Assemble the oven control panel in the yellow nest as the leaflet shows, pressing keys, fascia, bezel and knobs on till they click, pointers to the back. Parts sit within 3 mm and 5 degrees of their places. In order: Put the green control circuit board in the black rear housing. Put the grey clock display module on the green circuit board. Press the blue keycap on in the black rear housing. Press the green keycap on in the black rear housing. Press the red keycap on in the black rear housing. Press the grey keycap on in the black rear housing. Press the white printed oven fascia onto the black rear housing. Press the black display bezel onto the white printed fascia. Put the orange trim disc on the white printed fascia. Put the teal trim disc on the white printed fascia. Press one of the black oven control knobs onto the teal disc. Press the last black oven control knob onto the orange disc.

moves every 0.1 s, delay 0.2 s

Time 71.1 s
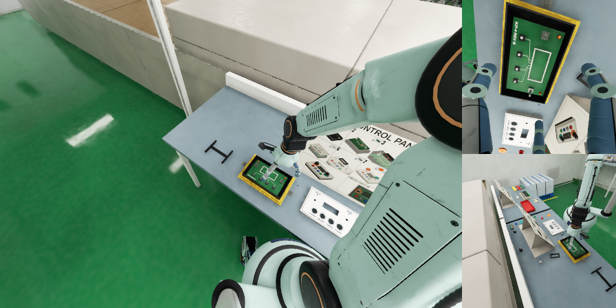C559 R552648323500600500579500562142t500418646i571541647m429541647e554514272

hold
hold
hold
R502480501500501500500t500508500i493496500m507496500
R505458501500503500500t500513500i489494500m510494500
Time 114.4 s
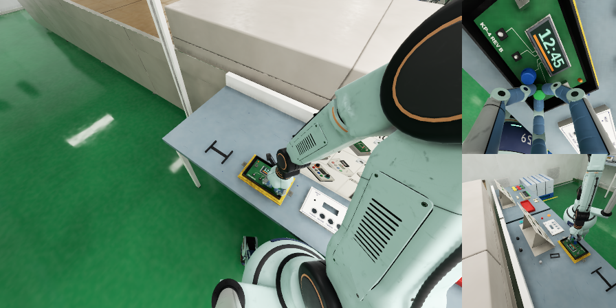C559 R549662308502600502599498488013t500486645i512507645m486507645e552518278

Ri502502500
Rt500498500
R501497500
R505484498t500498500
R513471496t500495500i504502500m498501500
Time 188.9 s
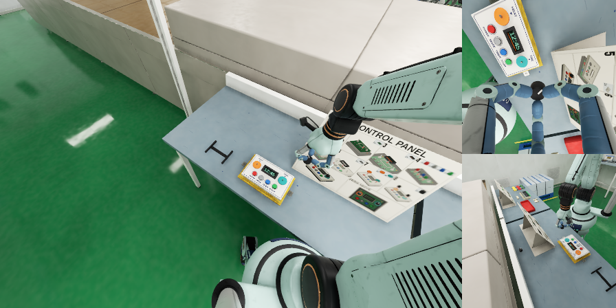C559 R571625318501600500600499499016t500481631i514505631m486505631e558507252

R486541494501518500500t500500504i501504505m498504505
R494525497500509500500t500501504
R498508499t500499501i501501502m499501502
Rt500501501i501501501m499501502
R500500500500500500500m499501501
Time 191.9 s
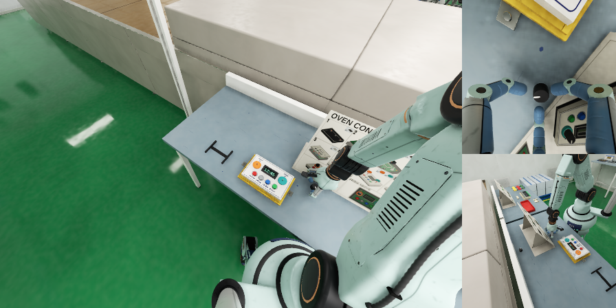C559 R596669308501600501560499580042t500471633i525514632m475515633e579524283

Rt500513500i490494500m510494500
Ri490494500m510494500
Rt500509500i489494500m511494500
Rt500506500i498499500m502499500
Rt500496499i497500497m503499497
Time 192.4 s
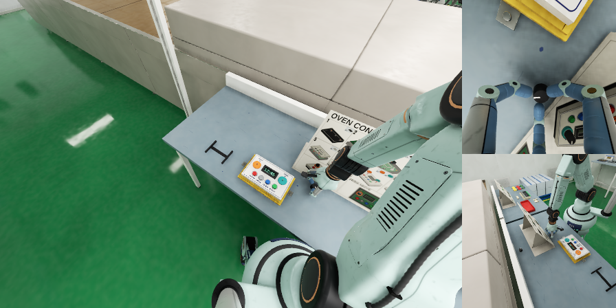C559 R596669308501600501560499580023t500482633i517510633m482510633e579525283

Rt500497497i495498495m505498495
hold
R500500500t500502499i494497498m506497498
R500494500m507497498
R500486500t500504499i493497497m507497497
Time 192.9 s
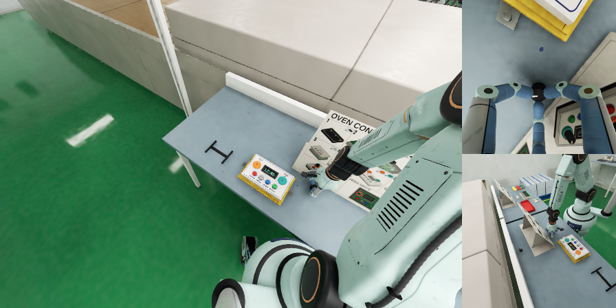C559 R596669308501600501560499580020t500481631i515508631m484508632e579524283

R500479500t500505498i492497495m508496495
R500476500t500505497i491496494m509496494
R500484500t500506497m509495494
Ri490495493m510495493
hold
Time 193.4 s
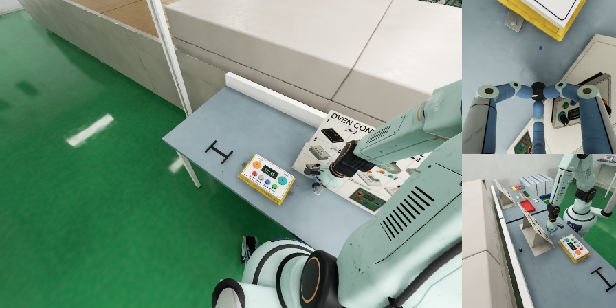C559 R596661308501600501560499580019t500481632i515508633m485508633e575519276

Rt500506496
R499498499500498500500
R492486496500485500500
R485474494500470500500
R480472494500461500500
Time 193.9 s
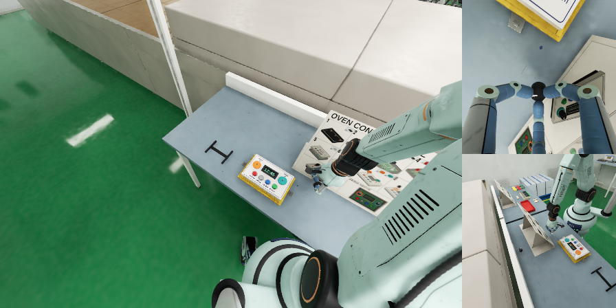C559 R596659308501600501559499581019t500482632i515508633m485508633e575518275

R477478497500457500500
R477487501499456500500
R478495505499457500500
R478498507499456500500
R477499507500457501500
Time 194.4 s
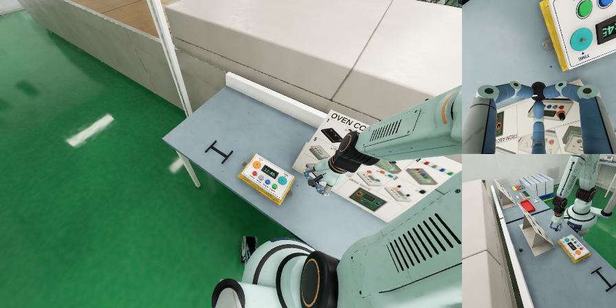C559 R586647306501600501493499600019t500482632i515508633m485508633e565511264

R477499507500457501500
R477499507500456500500
R477499507500456500500
R477500507499457500500
R478502507499457500500
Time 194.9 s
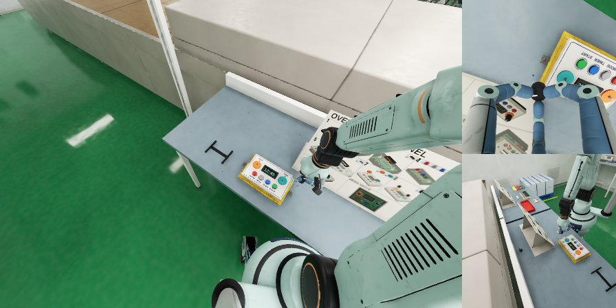C559 R573646310501600501422500563019t500482632i515508633m485508633e561511264

R479505506500457501500
R481513504500461501500
R485519502500467501500
R491514501500480500500
hold
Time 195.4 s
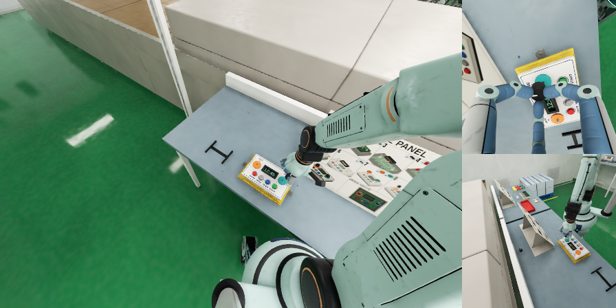C559 R561649314501600501401501488019t500482632i515508633m485508633e558512268

hold
hold
R500505500
R500510499501500501500
R500511499
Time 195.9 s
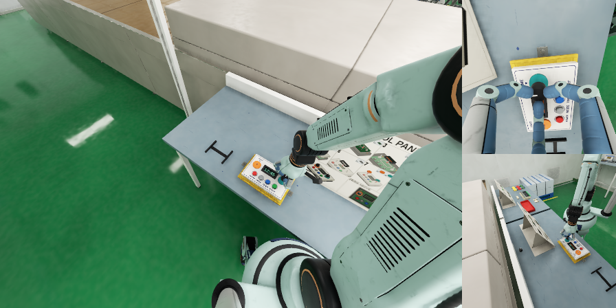C559 R559653314501600501404501470019t500482632i515508633m485508633e557514271

R500510500
R500509500
R500508500
R500507500
hold
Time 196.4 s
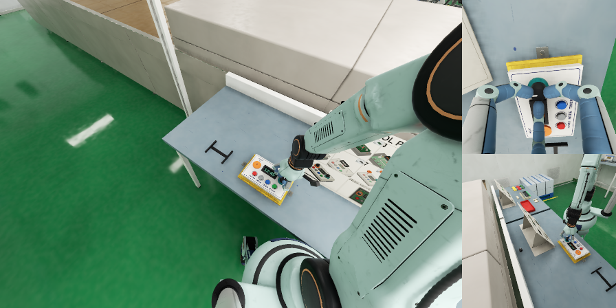C559 R559658314500600502404501470019t500481632i515508632m485508633e557516276

hold
R500502500t500508496i487494493m513493493
R500500500
R500500500t500503499i496498498m504498498
Rt500499499i501501499m499501499
Rt500496499i503502499m497502499
Rt500494500i505503499m495503499
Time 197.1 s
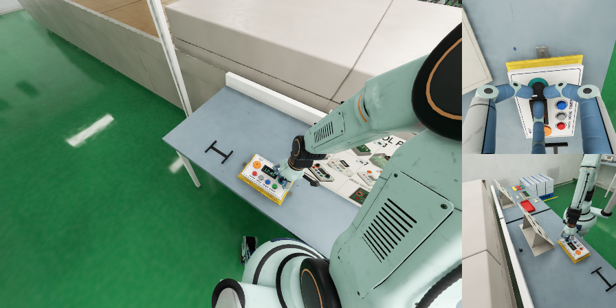C559 R559658314500600502404501470020t500481632i515508632m485508632e557516276

Ri506504501m494504501
Rt500497501
Rt500498501
Ri502502501
hold
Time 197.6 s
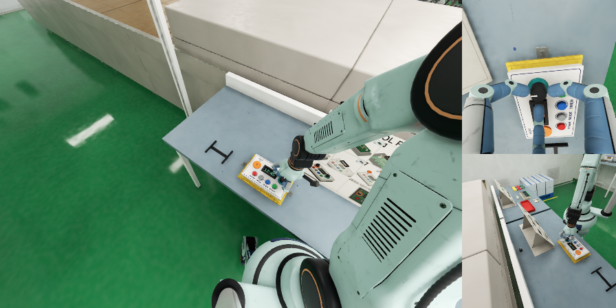C559 R559658314500600502404501470034t500475632i521512632m478512632e557516276

R500497501
R501482504500503500500
R501468510500507500500t500497500i503501500m497502500
R503471530500520500500
R505481551500534500500i502501500
R506491563500540500500
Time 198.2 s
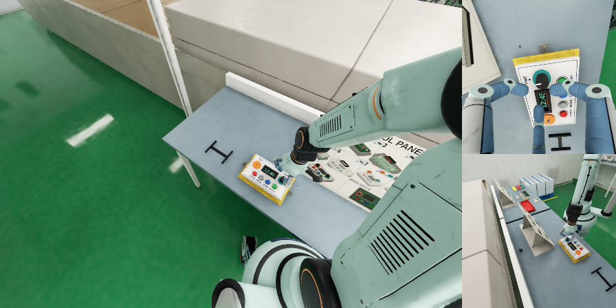C559 R559649317500600502402501479038t500473632i524514633m477513632e557513270

R506496565501542500500
R506499564502543500500
R506499562502542500500
R506499563502542500500
R507499563502542500500
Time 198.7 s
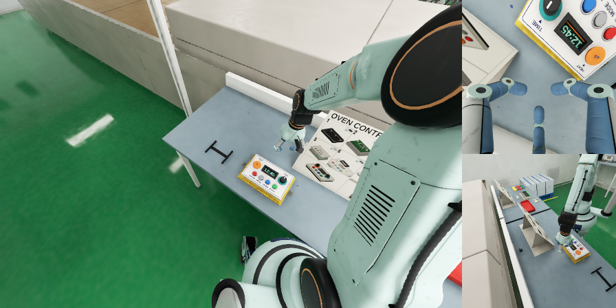C559 R563645350501600502415500553041t500471632i525514633m475514632e558521284

R511500559503542501500
R518500555503542501500
R531501546503542501500
R543503534502541500500
R554505517502535500500
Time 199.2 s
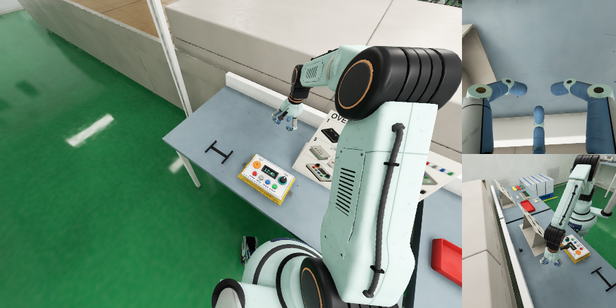C559 R570644382502600503478498597042t500471632i525514633m475514632e561538302

R560505500503528500500
R561505488503521500500
R561506482501517500500
R560506480501515500500
R560507480501515500500
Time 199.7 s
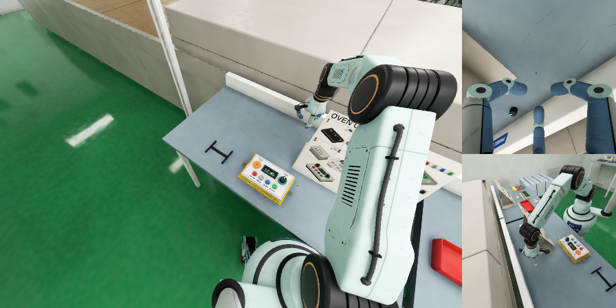C559 R600647385503600505532495594042t500471632i525514633m475514632e574548307

R558508479501514500500
R554511481500513500500
R541513486500510500500
R528516489500506500500
R518517493501503499500
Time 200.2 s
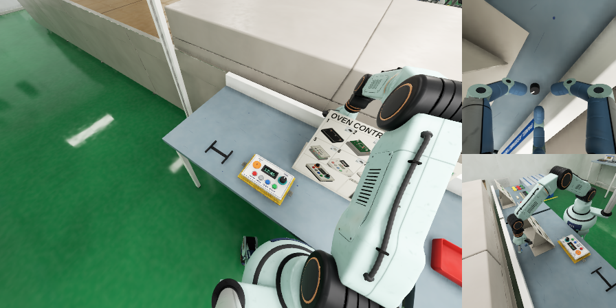C559 R631651374503600505556494583042t500471632i525514633m475514632e590551303

R512519494500502499500
R506513497
hold
R499500500
hold
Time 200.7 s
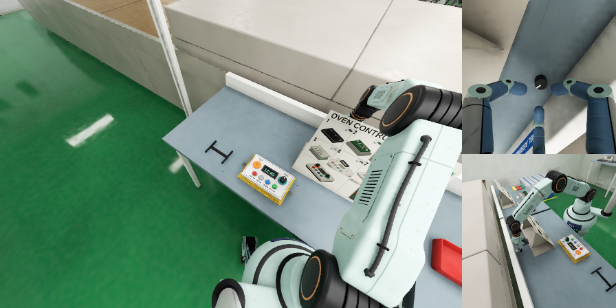C559 R639659371504600505560494580042t500471632i525514633m475514632e595556303

R500502500
R500511501
R500521501
R500522501
R500517500
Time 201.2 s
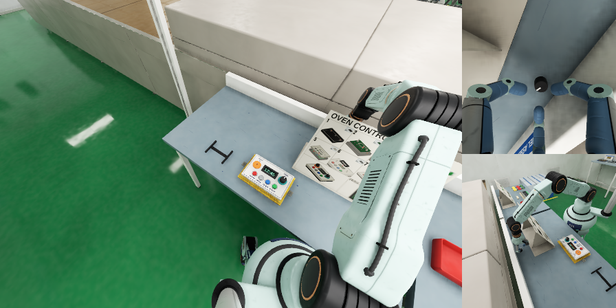C559 R639662371504600505560494580042t500471632i525514633m475514632e596557304

R500509500
hold
hold
Rt500507500i495497500m505497500
Rt500513500i489494500m510494500
Rt500512500m510494500
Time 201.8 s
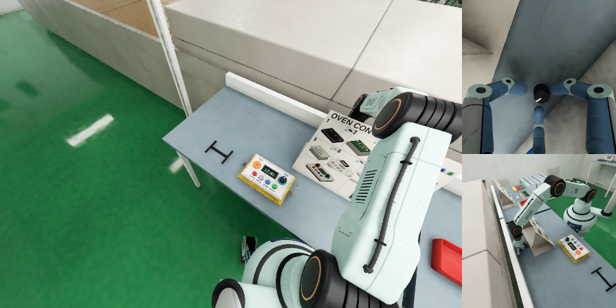C559 R639669372504600505560494580042t500471632i525514633m475514632e597561305

Rt500509500i490494500m510494500
Rt500499500i499500499m501500499
Rt500496499i496499497m503499497
Rt500497498i494498495m505498495
Ri495498497m505499497
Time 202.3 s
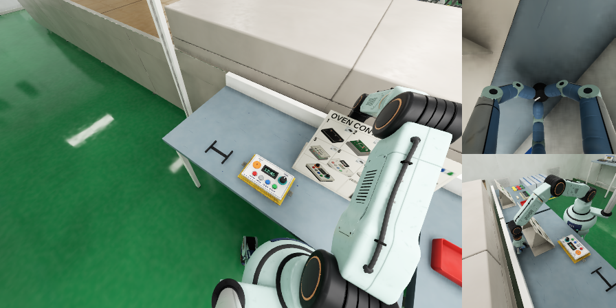C559 R639668372504600505560494580020t500484633i517508634m483508634e597561305

R500499500t500502499i494498497m506498497
R500494500m505498498
R499487500m505498498
R499479499t500503498i494497497m506497497
R499476499t500504498i493497496m507497496
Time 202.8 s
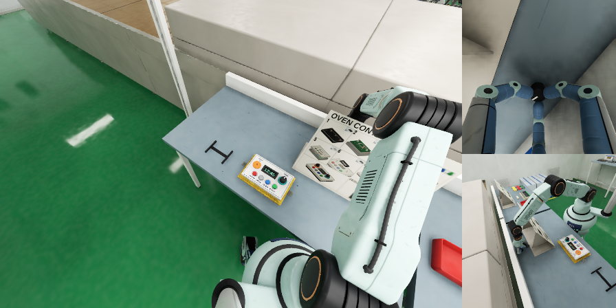C559 R639668371504600505560494580020t500481631i515508632m484508632e597561305

R500484499m508496496
Rt500505497i492496495m508496495
R500500500i491495495m509495495
Rt500506497m509495494
R499497500i491495494
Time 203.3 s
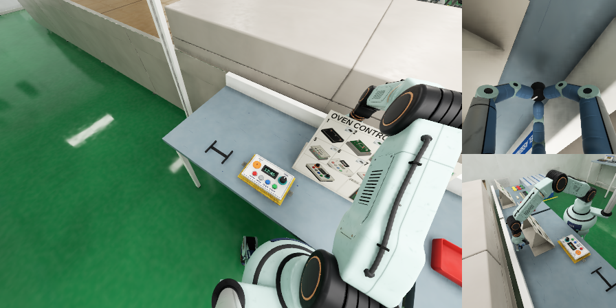C559 R638659371504600505560494580020t500481632i515508632m484508632e595556303

R494483502
R485469505500498500500
R468470513500494500500
R453481521500491500500
R446489526499490501500
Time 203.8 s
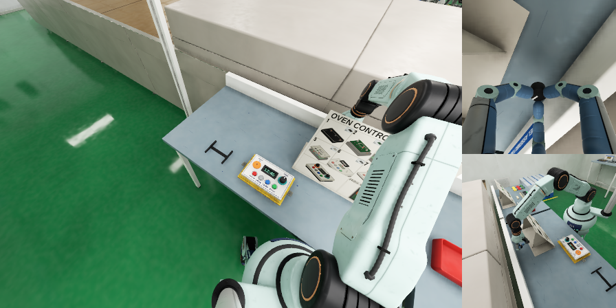C559 R635652372504600505559494580019t500481632i515508632m484508632e593551302

R444492527499489501500
R445495527500489501500
R444495526500488500500
R442495521500485500500
R440495514500482501500
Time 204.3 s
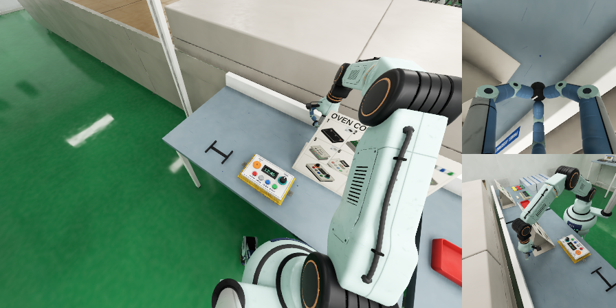C559 R607645385502600505543495590019t500481632i515508632m484508632e579550307

R440495502500477501500
R441496489500473501500
R445497475500469501500
R451498464500466500500
R459499455500465500500
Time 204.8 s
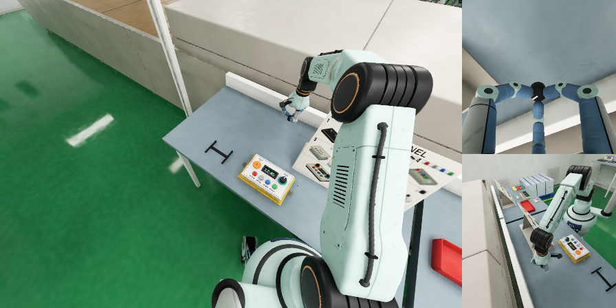C559 R575643390501600505506495600019t500481632i515508632m484508632e564546307

R464500449500465501500
R466501447499465501500
R468501447499466500500
R469501446500466500500
R469503447500466500500
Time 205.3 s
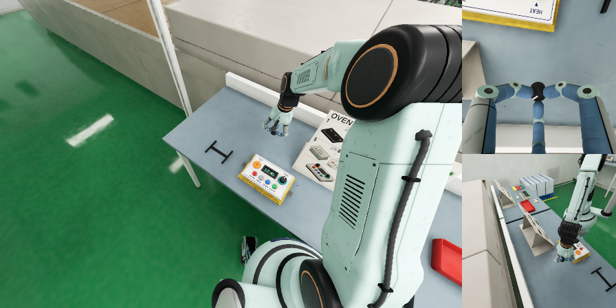C559 R552643366498600505444494583019t500481632i515508632m484508632e555528293

R472508452500469501500
R477515460500473501500
R483520471500480501500
R489521480500487500500
R494514489500493500500
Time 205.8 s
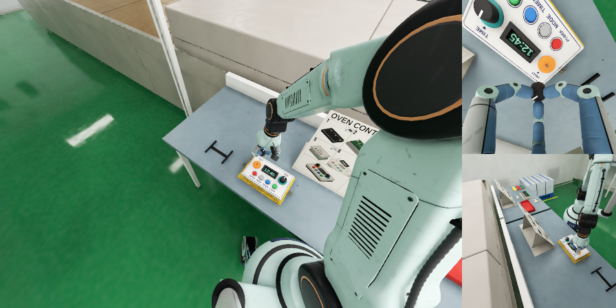C559 R536647339495600505407494536019t500481632i515508632m484508632e549519280

R498505496
hold
hold
R499505501499500500500m508494494
R499510501
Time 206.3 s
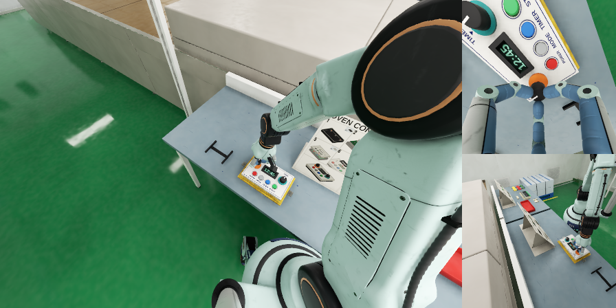C559 R533653334495600505403494524019t500481632i515508632m484508632e547520281

R499511500499500501500
R500510500
R500509500
R500508500
R500507500
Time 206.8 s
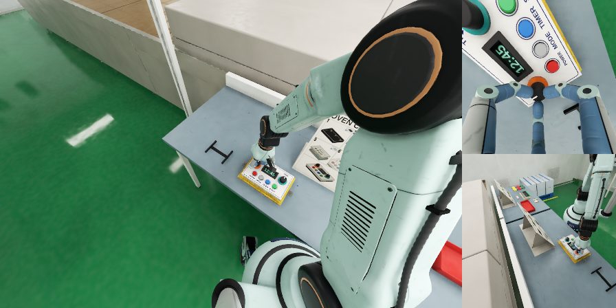C559 R532657334494600503403493524019t500481632i515508632m484508632e547522285

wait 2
R500503500t500508496i489492493m511493493
R500500500i489493493m512493493
R500500500t500503499i496497498m504497498
Rt500499500i501501500m499501500
Rt500497500i503502500m497502500
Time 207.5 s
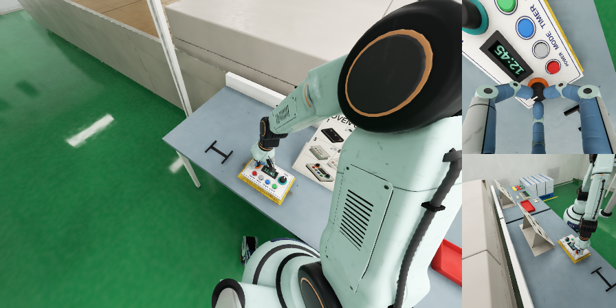C559 R532658334494600503403493524020t500481631i515508632m484508632e547523285

Rt500494500i505503500m495503500
Ri507504500m494504500
hold
Rt500498501i503502501
Rm499501501
hold
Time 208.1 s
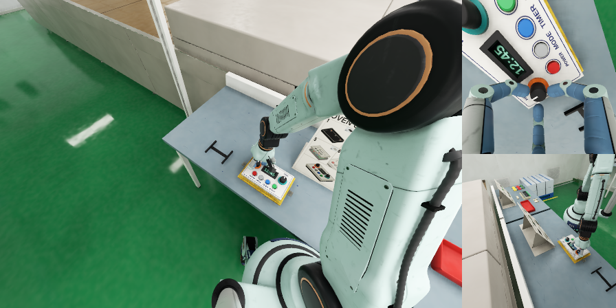C559 R532658334494600503403493524033t500475632i521512632m478511632e547523285

R500497500t500495500i505503500m496503500
R500482500t500491505i511507507m490507507
R501465500t500490506i510506507
R501453500
R500450500
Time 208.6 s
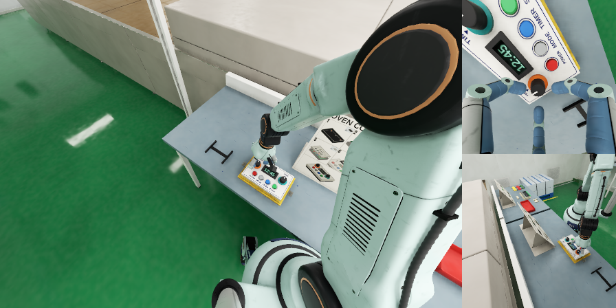C559 R532652334494600503403493524050t500468635i529517637m471516636e547521283

R499458500t500499501
R499469501
R499483501
hold
R500500500t500499501
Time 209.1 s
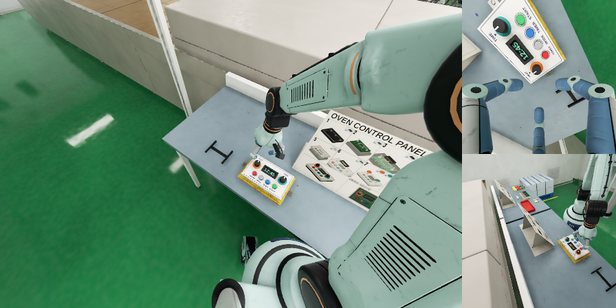C559 R532631334494600504403493524059t500463639i533519640m468519640e550512267

hold
Rt500499500
hold
hold
hold
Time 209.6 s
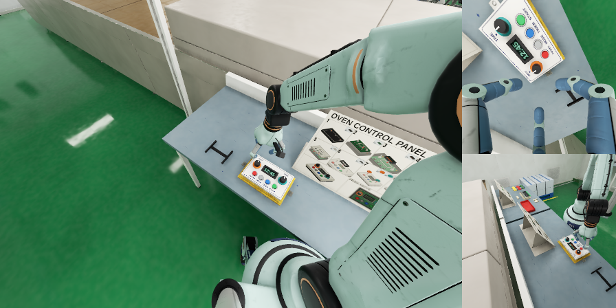C559 R532630334494600503403493524060t500462640i533519640m468519640e550512267

hold
hold
hold
hold
hold
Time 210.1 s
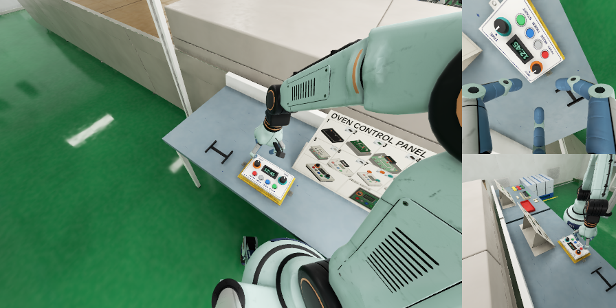C559 R532630334494600503403493524060t500462639i533519640m468519640e550512267

done
